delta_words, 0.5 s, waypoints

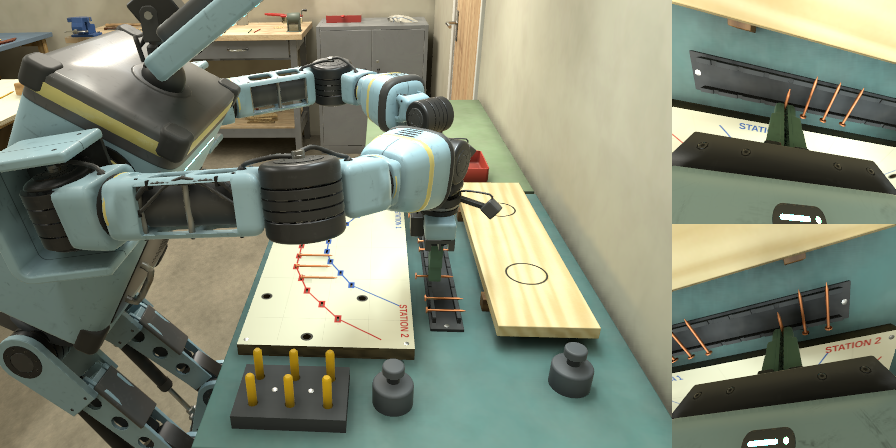R 158 516 827, 0 100 0, -8 0 -100, 3. L 175 516 1068, 0 100 1, -8 1 -100, 3. Base. Camera 1406, -1 45 89, 100 2 0

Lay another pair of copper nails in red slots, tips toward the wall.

R left 141 up 15 near 6 ccw 1 close 3 L left 152 up 14 away 23 tipaway 0 close 3 B500500500
